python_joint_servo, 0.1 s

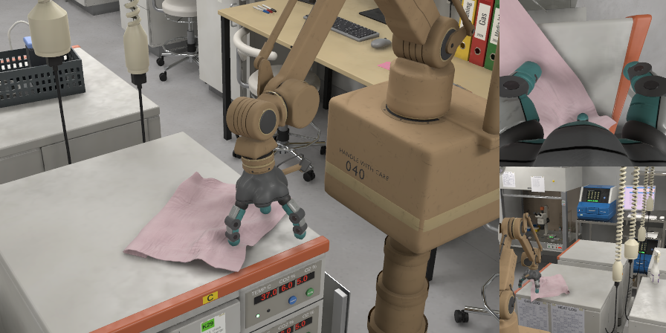R joints -13 46 136 8 92 -43, 595 166 1186, -6 12 -99, 55 83 7, 120, tips 0 -70 119, 60 35 120, -62 36 119. Torso joints 398. Camera 1254 1091 1957, -48 -72 -49, -83 56 0
arm.servo_j([-0.235, 0.809, 2.381, 0.135, 1.598, -0.755])
arm.gripper.move(0.120)
arm.move_thumb(0.000, -0.070, 0.119)
arm.move_index(0.060, 0.035, 0.120)
arm.move_middle(-0.062, 0.036, 0.119)
torso.move(0.398)

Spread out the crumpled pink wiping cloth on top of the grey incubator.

arm.servo_j([-0.216, 0.837, 2.358, 0.140, 1.591, -0.617])
arm.move_thumb(0.000, -0.070, 0.120)
arm.move_index(0.061, 0.035, 0.120)
arm.move_middle(-0.061, 0.035, 0.120)
